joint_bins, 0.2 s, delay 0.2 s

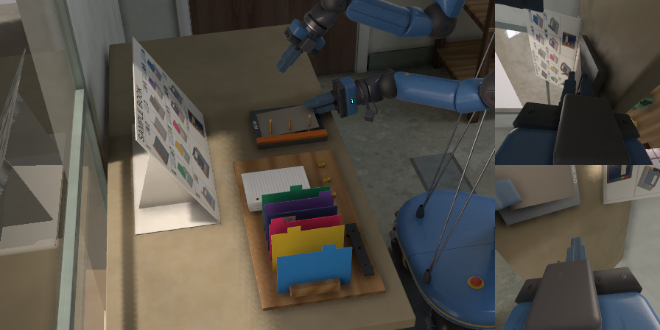R joints -6 7 110 0 -77 -86, 604 -162 110, 64 6 -77, 77 1 64, 0. L joints -51 9 68 -90 -57 10, 547 -65 35, 99 11 -12, -12 1 -99, 12. Torso joints 658. Base. Camera 877 1413 1109, -8 -76 -64, -99 14 -5

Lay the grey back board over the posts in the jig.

128 128 128 128 128 128 0 125 123 136 132 135 122 33 128 128 128 128
